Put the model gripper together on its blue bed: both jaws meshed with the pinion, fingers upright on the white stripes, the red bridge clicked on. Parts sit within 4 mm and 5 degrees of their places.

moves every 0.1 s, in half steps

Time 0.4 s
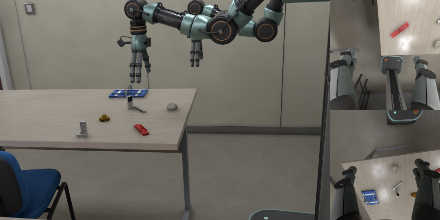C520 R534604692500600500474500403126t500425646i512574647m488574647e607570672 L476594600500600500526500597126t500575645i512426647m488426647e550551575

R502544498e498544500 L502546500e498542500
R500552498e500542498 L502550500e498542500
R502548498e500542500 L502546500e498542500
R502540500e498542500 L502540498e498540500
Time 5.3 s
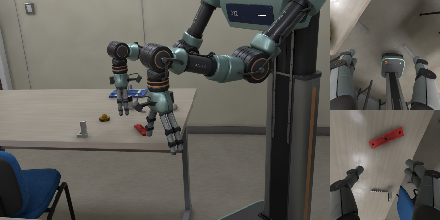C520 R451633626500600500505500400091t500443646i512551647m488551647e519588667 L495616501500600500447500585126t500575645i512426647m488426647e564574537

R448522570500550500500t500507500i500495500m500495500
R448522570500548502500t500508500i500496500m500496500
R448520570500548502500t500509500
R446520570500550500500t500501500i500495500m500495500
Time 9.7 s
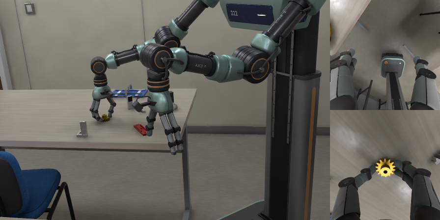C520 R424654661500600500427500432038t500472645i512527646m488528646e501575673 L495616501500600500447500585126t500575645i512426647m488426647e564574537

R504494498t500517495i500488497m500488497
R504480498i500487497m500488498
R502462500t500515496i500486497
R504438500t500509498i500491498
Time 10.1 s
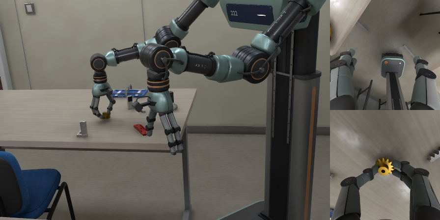C520 R424649661500600500427500432028t500477644i512522646m488523646e502575675 L495616501500600500447500585126t500575645i512426647m488426647e564574537

R502418500t500507498i500494498m500495499
R504412500t500509497i500494498
R504420500t500511497i500492498m500493499
R504440500t500512496i500491498m500492498
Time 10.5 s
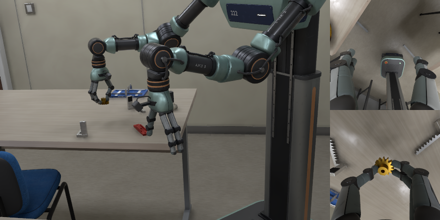C520 R425632661499600500427500432028t500477645i512522646m488523646e502573682 L495616501500600500447500585126t500575645i512426647m488426647e564574537

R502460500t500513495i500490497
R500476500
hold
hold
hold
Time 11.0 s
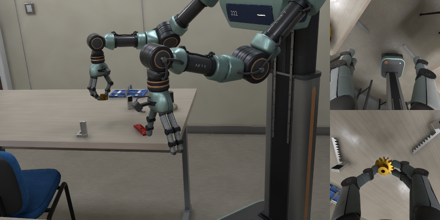C520 R424629661500600500427500432028t500477645i512522646m488523646e502571683 L495616501500600500447500585126t500575645i512426647m488426647e564574537

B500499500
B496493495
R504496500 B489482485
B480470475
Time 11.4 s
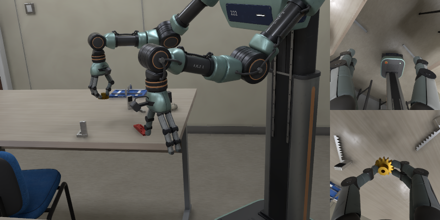C520 R425629667500600501426500433023t500480644i512520645m488521645e503571689 L493617505500600501448500586126t500575645i512426647m488426647e562574542

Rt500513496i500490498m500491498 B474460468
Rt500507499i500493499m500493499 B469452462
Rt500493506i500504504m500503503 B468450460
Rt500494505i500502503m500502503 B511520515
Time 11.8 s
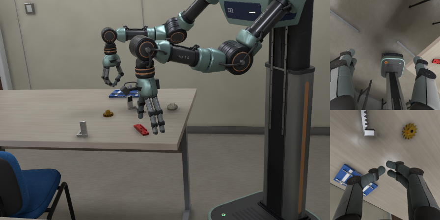C520 R433629711500600500419500442003t500491641i512511644m488513644e513571723 L482616543500600500458500591126t500575645i512426647m488426647e556574570

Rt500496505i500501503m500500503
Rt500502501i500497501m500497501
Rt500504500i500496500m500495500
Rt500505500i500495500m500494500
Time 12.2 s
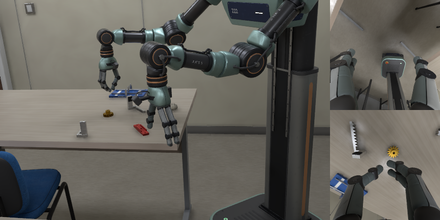C520 R431626680498600503423501436007t500488645i512511647m488513647e508572702 L492619515500600503452498588126t500575645i512426647m488426647e562574552

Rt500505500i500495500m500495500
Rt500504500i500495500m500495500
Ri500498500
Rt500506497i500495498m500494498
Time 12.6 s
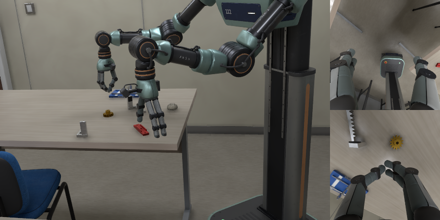C520 R427631693500600499422499438000t500493645i512506647m488507647e507571706 L485614529500600498453502588126t500575645i512426647m488426647e558575556

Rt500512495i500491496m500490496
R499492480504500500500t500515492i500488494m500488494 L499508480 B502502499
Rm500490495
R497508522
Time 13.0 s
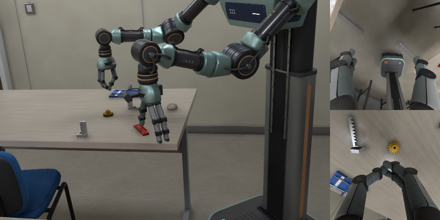C520 R428628687499600502422501437000t500497643i512503645m488503645e506571704 L487616522500600501453499588126t500575645i512426647m488426647e557574555

Rt500511494
Rt500510494i500491496
R508498488t500506496i500495497m500495497
R503514476500498500500t500490501i500510501m500510501
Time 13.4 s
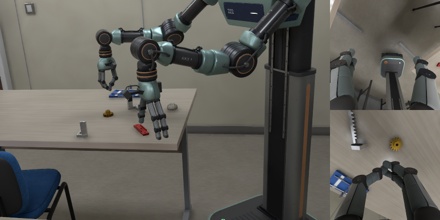C520 R428629690500600501422500437000t500498643i512503645m488503645e507571705 L486615525500600500453500588126t500575645i512426647m488426647e557574556

R497532470t500472503i500521502m500525502
R497546466500496500500t500467502i500527502m500530502
R499548460t500474501i500526501m500525501
R501540462498496502500 L504498500
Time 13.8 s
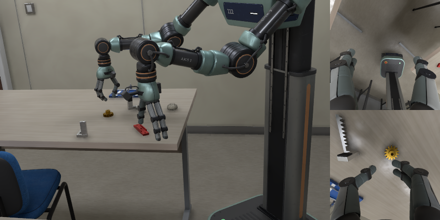C520 R427639682500600500423500436043t500468645i512527647m488529647e506575696 L486616525500600500453500588126t500575645i512426647m488426647e557574556

R503530470
R501522478t500499500i500503499
R502512486
hold
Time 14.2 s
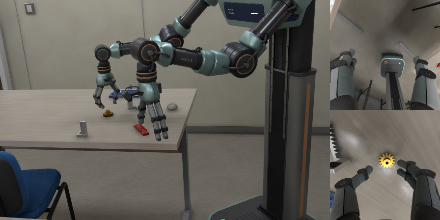C520 R427644677500600500424499435054t500463645i512535646m488535647e505576692 L486616525500600500453500588126t500575645i512426647m488426647e557574556

hold
Ri500500501m500499500
hold
R500506500
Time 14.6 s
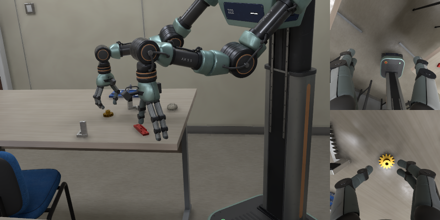C520 R427645677500600500424499435054t500464645i512536646m488535647e505576692 L486616525500600500453500588126t500575645i512426647m488426647e557574556

R498522498502498500500
R498532496
R500532496
R502526498500500500500
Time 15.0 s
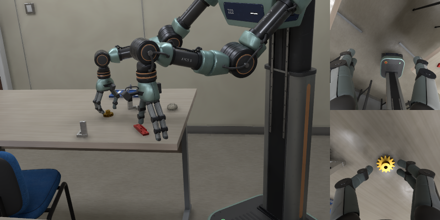C520 R426650676500600500425500434054t500464645i512535647m488535647e504576688 L486616525500600500453500588126t500575645i512426647m488426647e557574556

R502522500
R502512500
R504504498
hold
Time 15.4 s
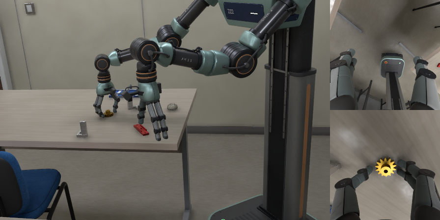C520 R426655677500600500425500434054t500464645i512535647m488535647e503575686 L486616525500600500453500588126t500575645i512426647m488426647e557574556

hold
hold
Rt500505501i500495500m500495500
hold
Rt500505500i500495500m500494500
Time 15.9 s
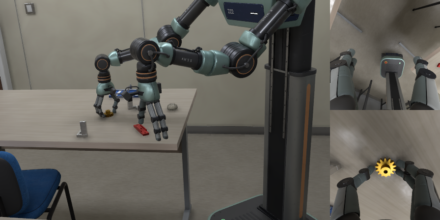C520 R426655676500600500425500434048t500467646i512533647m488532647e503575686 L486616525500600500453500588126t500575645i512426647m488426647e557574556

Rt500506500i500494500m500494500
Rt500506500i500494500m500494500
Rt500505500i500494500m500499500
Rt500503499i500497499m500497499
Rt500510497i500493498m500492498
Rt500516495i500489496m500487496
Rt500517494i500487496m500486496
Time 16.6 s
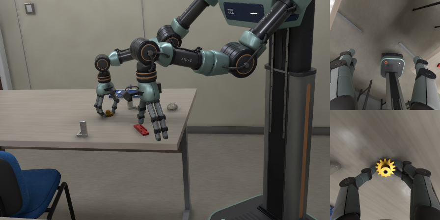C520 R426655676500600500425500434037t500473645i512527646m488527646e503575686 L486616525500600500453500588126t500575645i512426647m488426647e557574556

R502488500t500517494i500487496m500486496
R502472500t500517495
R502448500t500516495i500487497
R504424500
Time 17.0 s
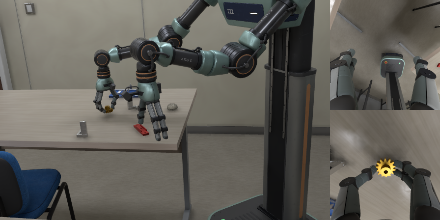C520 R426648676500600500425500434036t500473645i512527646m488527646e504576688 L486616525500600500453500588126t500575645i512426647m488426647e557574556

R502414502
R504416500
R502430500
R502448498
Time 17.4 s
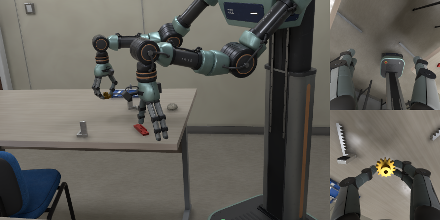C520 R426633676500600500425500434036t500473645i512527646m488526646e505574694 L486616525500600500453500588126t500575645i512426647m488426647e557574556

R502468500
hold
hold
hold
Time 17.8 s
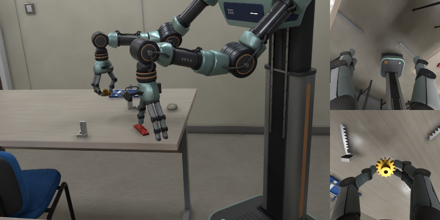C520 R426629677500600500425500434036t500473645i512527646m488526646e504574695 L486616525500600500453500588126t500575645i512426647m488426647e557574555

B498497499
B492488495
B484476490
B476466485
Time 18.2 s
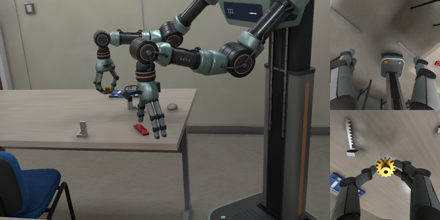C520 R427629683500600501424501435036t500473645i512527646m488526646e506574702 L485617531500600501455500589126t500575645i512426647m488426647e557574562

B470458482
B467453480
B466451479
B467453479
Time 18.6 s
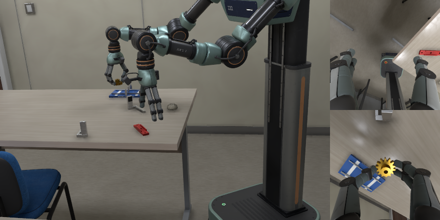C520 R436630724500600500420500440036t500473645i512527646m488526646e514574731 L482616568500600500461500592126t500575645i512426647m488426647e556574589

B471459481
B479469486
B486479490
R502494490 B494491496
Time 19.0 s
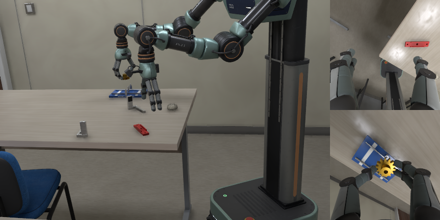C520 R441630746500600500417500444036t500473645i512527646m488526646e520574752 L482615588500600499464501593126t500575645i512426647m488426647e557574608

hold
hold
hold
hold
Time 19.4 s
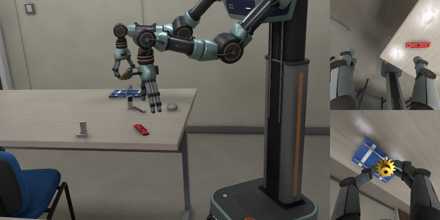C520 R441629743500600500418500443036t500473645i512527646m488526646e520574753 L482616585500600500464500593126t500575645i512426647m488426647e557574608

hold
hold
hold
hold
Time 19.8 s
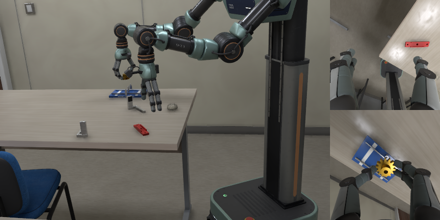C520 R441629744500600500417500444036t500473645i512527646m488526646e521574753 L482616587500600500464500593126t500575645i512426647m488426647e557574609

hold
R504504508500506500500
R507514518500514500500
R509522526500522500500
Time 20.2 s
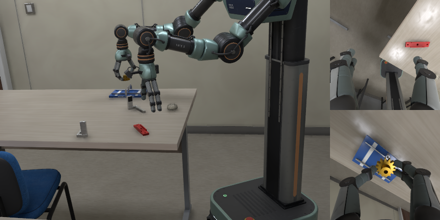C520 R441632747500600500414500449036t500473645i512527646m488526646e521574754 L482616587500600500464500593126t500575645i512426647m488426647e557574609

R507526532498528502500
R507528532498528502500
R507526528500526500500
R507518522500520500500
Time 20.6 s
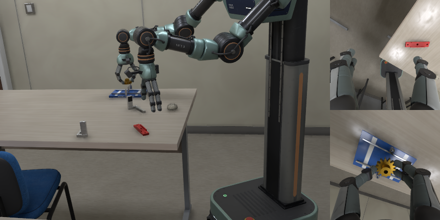C520 R442639753500600499405500468036t500473645i512527646m488526646e522573756 L482616587500600500464500593126t500575645i512426647m488426647e557574609

R505510516500514502500
R504504508500508502500
hold
R504496500500500500500
hold
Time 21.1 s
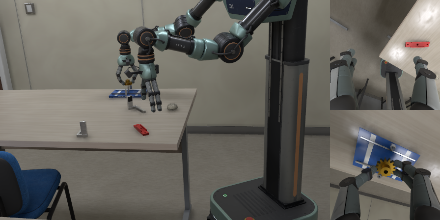C520 R443640755500600499404499472036t500473645i512527646m488526646e523573757 L482616586500600500464500593126t500575645i512426647m488426647e557574608

hold
R502502500
R502506502
R504508500
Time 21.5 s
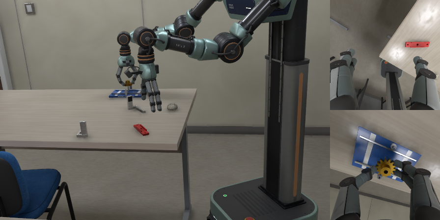C520 R443641755500600499404499472036t500473645i512527646m488526646e522573757 L482616586500600500464500593126t500575645i512426647m488426647e557574608

R504510498
R504516500
R502520500
R502524498
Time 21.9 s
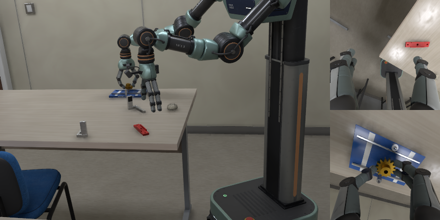C520 R443646756500600499404499472036t500473645i512527646m488527646e522574756 L482616586500600500464500593126t500575645i512426647m488426647e557574608

R504526498
R504522498
R504516500
R504506500
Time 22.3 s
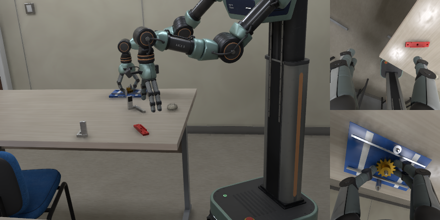C520 R443652755500600499404499472036t500473645i512527646m488527646e521574753 L482616586500600500464500593126t500575645i512426647m488426647e557574608

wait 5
R504498500
hold
hold
Rt500508498i500493499m500493499
Rt500499500i500499500m500499500
Rt500498500i500501500m500501500
Rt500497500i500503500m500503500
Rt500497500i500504500m500504500
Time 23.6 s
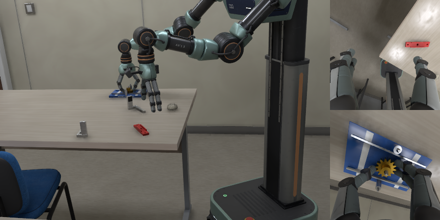C520 R443652756500600499404499472041t500470645i512529647m488529647e521574753 L482616586500600500464500593126t500575645i512426647m488426647e557574608

Rt500497500
hold
Ri500501500
R502484498
R502462498
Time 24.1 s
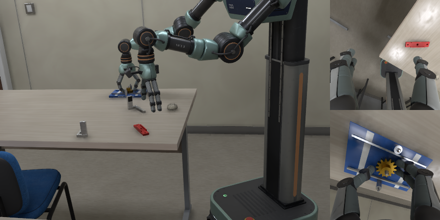C520 R443651755500600499404499472046t500468645i512532647m488532647e521574753 L482616587500600500464500593126t500575645i512426647m488426647e557574609

R504444486500488500500
R507438464500464500500
R510448440500444500500t500499500
R513466420500432498500
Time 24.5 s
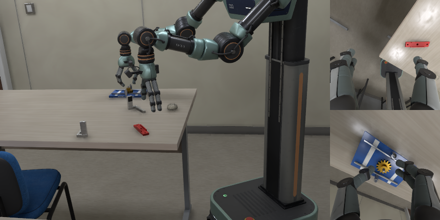C520 R444641751500600499410499456046t500468645i512532647m488532647e524575755 L482616587500600500464500593126t500575645i512426647m488426647e557574608

R513478410500426498500
R511480410500424500500
R513480410500424500500
R515480409500422500500
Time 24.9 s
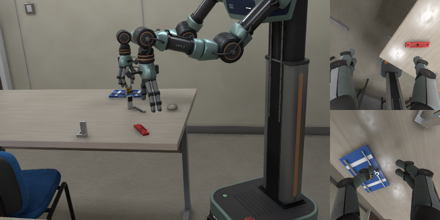C520 R446636729501600499453500412047t500467645i512532647m488532647e524580745 L482616586500600500464500593126t500575645i512426647m488426647e557574608

R515480409500422500500
R513482410500424500500
R513482410500426500500
R513482412500426500500
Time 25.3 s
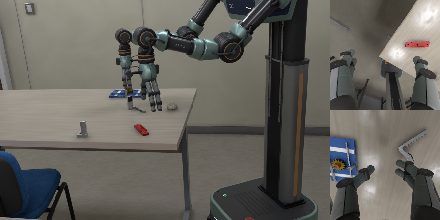C520 R448632712501600500503500400047t500467645i512532647m488532647e525583731 L482616586500600500464500593126t500575645i512426647m488426647e557574609

R513484422500432500500
R512488434500442500500
R508498454500460500500
R505514476500478500500
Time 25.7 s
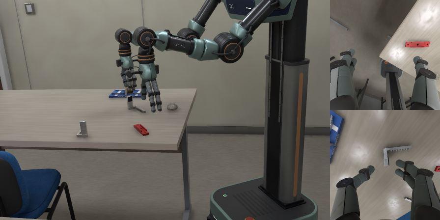C520 R451630695501600500550500413047t500467645i512532647m488532647e525583719 L482616586500600500464500593126t500575645i512426647m488426647e557574609

R502518492
hold
R502498500498500502500
hold
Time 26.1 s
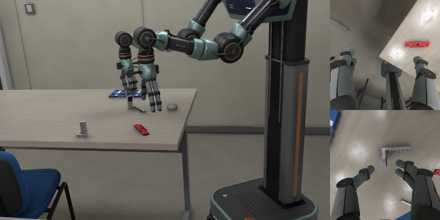C520 R450633694501600500553500415047t500467645i512532647m488532647e526583719 L482616586500600500464500593126t500575645i512426647m488426647e557574609

hold
R502516502t500508501i500495500m500495500
R502536504t500510501
R502540504t500505500i500495500m500495500
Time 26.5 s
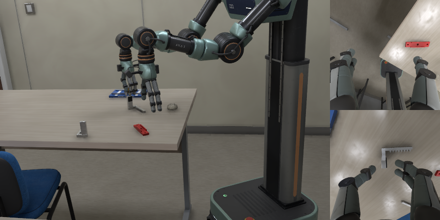C520 R451635694500600500553500415042t500470646i512530647m488530647e526584719 L482616586500600500464500593126t500575645i512426647m488426647e557574609

R502536502t500505500i500494500m500495500
R502528500i500494500m500495500
R504522500t500502500i500499500m500499500
R502510500t500506498i500496499m500496499
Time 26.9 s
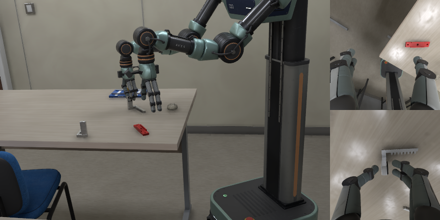C520 R450643694500600500553500415029t500477646i512524647m488524647e526584719 L482616586500600500464500593126t500575645i512426647m488426647e557574609

Rt500501500i500498500m500498500
hold
hold
Rt500498500
Rt500499500
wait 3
Rt500505500i500495500m500495500
hold
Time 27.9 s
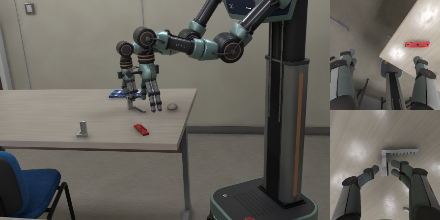C520 R450644694500600500553500415025t500478646i512521647m488521647e526584719 L482616586500600500464500593126t500575645i512426647m488426647e557574609

Rt500505500i500494500m500495500
Rt500505500i500494500m500495500
Rt500505500i500494500m500495500
Rt500505500i500494500m500495500
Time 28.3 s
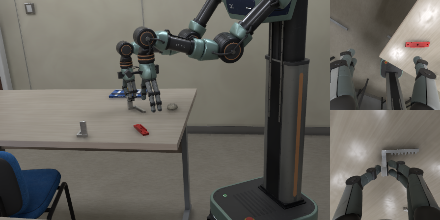C520 R450644694500600500553500415013t500484646i512514647m488515647e526584719 L482616586500600500464500593126t500575645i512426647m488426647e557574609

R502498500t500500499i500499500m500495500
Rt500505498i500496498m500497499
Rt500512495i500490496m500492497
Rt500519491i500486493m500488494
